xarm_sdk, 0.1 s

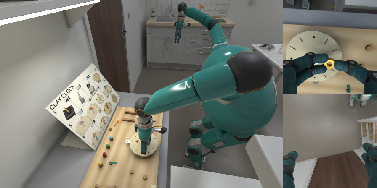R 386 -471 263, 0 0 -100, 0 100 0, 126, tips 0 -75 146, 12 74 147, -12 74 147. L 338 497 71, -1 0 -100, -20 98 1, 11, tips 0 16 129, 12 -11 131, -12 -14 131. Base. Camera 208 841 645, 30 -73 -61, -93 -36 -3
right.set_servo_cartesian([386.4, -471.1, 262.8, -179.9, 0.0, 179.9])
right.set_gripper_position(850)
right.move_thumb(0.0, -74.9, 145.6)
right.move_index(11.5, 73.6, 146.7)
right.move_middle(-11.5, 73.6, 146.7)
left.set_servo_cartesian([338.2, 497.1, 71.1, 179.7, -0.5, -168.7])
left.set_gripper_position(73)
left.move_thumb(0.0, 15.8, 128.9)
left.move_index(11.5, -10.8, 130.6)
left.move_middle(-11.5, -13.5, 131.0)
base.move(0.0, 0.0, 0.0)

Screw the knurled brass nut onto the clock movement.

right.set_servo_cartesian([386.3, -471.1, 262.9, -180.0, 0.0, 179.9])
left.set_servo_cartesian([349.0, 479.5, 71.0, 179.8, -0.2, -148.6])
left.set_gripper_position(0)
left.move_thumb(0.0, 10.3, 126.2)
left.move_index(11.5, -6.4, 128.1)
left.move_middle(-11.5, -7.2, 127.6)
base.move(-0.1, 0.0, 0.0)
